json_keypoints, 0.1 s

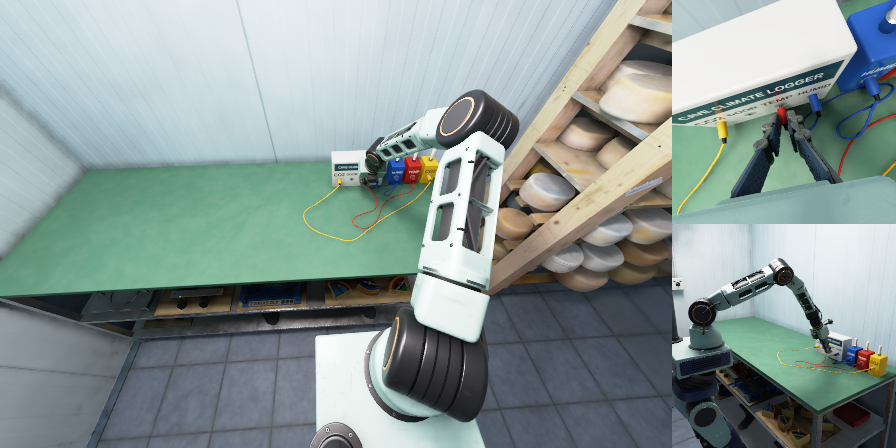R 736 -51 62, 50 -1 -86, -4 -100 -2, 13. Base. Head -4 52. Camera -7 130 718, 62 -4 -79, -7 -100 0
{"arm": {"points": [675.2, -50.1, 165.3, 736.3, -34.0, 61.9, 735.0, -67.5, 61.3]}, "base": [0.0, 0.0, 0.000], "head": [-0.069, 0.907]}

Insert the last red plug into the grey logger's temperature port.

{"arm": {"points": [687.1, -49.8, 166.0, 750.1, -40.7, 63.8, 749.2, -60.7, 63.5]}}
